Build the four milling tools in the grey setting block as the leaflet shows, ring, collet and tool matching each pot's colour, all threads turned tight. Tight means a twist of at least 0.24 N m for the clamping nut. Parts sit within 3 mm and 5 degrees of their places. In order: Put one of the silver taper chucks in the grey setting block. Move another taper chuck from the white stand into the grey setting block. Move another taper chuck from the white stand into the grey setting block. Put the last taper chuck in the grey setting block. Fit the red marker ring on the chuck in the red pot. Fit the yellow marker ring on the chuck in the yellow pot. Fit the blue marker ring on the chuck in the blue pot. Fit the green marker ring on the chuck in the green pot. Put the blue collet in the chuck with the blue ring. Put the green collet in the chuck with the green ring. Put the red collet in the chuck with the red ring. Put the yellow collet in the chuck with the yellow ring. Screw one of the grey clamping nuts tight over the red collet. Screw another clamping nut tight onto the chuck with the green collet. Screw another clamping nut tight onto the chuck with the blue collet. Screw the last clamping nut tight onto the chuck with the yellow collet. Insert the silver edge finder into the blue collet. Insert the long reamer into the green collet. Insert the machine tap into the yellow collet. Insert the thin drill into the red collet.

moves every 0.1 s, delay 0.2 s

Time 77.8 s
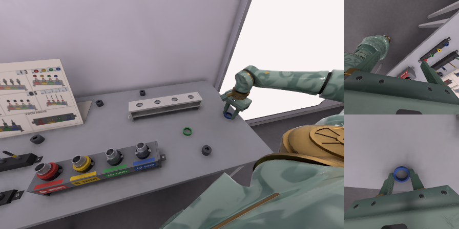C546 R574612357499600500445499583041e618538303 L386554218499600499428500570110e384535155 E466546

hold
R498491499501500500500e503503496
R495482497
R484477490501499500500
R473477483
R465478479501499501500
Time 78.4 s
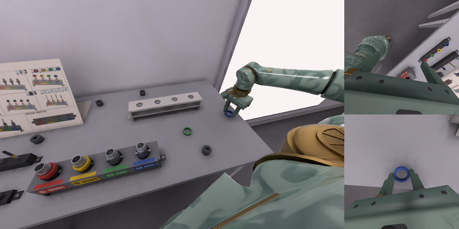C546 R572607356499600501445498583041e618538302 L386553218499600499428500570110e384535155 E466546

R460479476501499502500
R459481475
R458482474500498501500
R458483474501498501500
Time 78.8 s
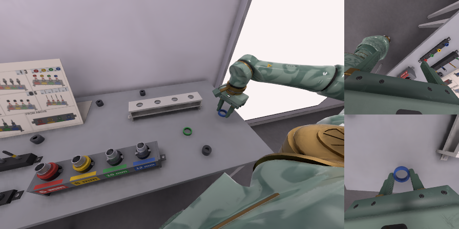C546 R557598346498600503444496583041e618538303 L386553218499600499428500570110e384535155 E466546

R458484474501499502500
R458485474501499502500
R457485474
R457486474500498501500e465503534
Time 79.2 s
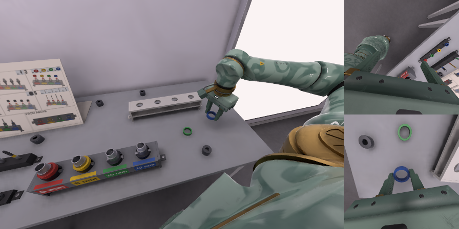C546 R542591337497600505442494581041e612540311 L386553218499600499428500570110e384535155 E466546

R456486473501498501500
R457487473501499502500
R458488473501499502500
R458488473
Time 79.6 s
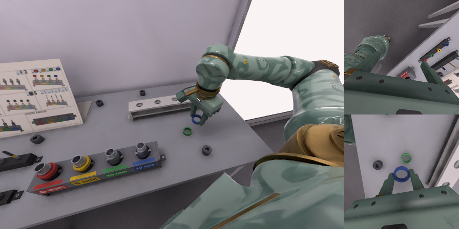C546 R521585324496600507440492580041e597542326 L386553218499600499428500570110e384535155 E466546

R457488473501498501500
R456489473501498502500
R456490473
R457491473500499502500
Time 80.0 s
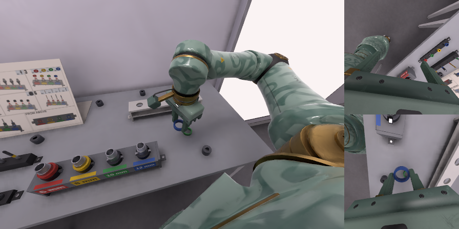C546 R503580312494599509439489579041e573541337 L386553218499600499428500570110e384534155 E466546

R458492473501498502500
R460494474
R464496477501499501500
R474500484
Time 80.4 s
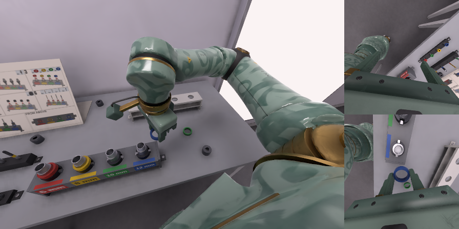C546 R485576301492599510438487577041e547539341 L386553218499600499428500570110e384535155 E466546

R483503490
R492503495500499502500
hold
R501500500500500500500
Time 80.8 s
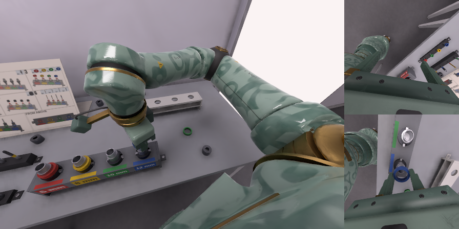C546 R476576295492599511437487577041e531537338 L386554218499600499428500570110e384535155 E466546

hold
R500501500
R501505500501500499500
R502510501e498509499
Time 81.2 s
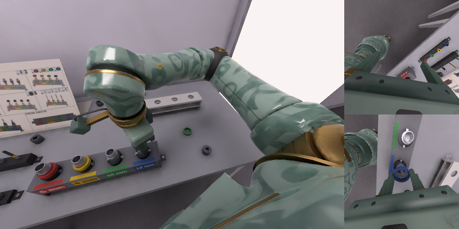C546 R475577294491599511437486577041e530538338 L386554218499600499428500570110e384535155 E466546

R501514500501500499500e499512500
R500515500
R500512500
R501508500
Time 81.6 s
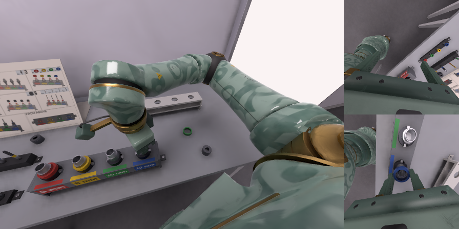C546 R475582295493599512437486576041e530541338 L386554218499600499428500570110e384535155 E466546

R500504500
hold
R499500501
R500500501499500500500
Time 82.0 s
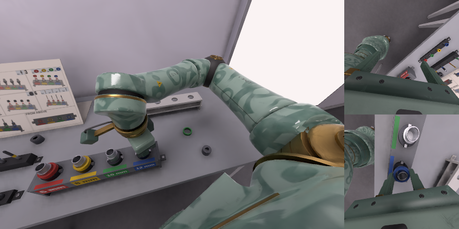C546 R475585295493599512437486576041e530543338 L386554218499600499428500570110e384535155 E466546

R500501501497500498500
R500502500494500496500
R500503499493500494500
R501505499494500495500
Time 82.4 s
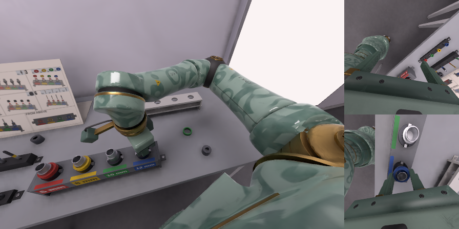C546 R475585295495599509437490577041e530544338 L386554218499600499428500570110e384535155 E466546

R501507499496500497500
R501508500
R501507500
R500506500
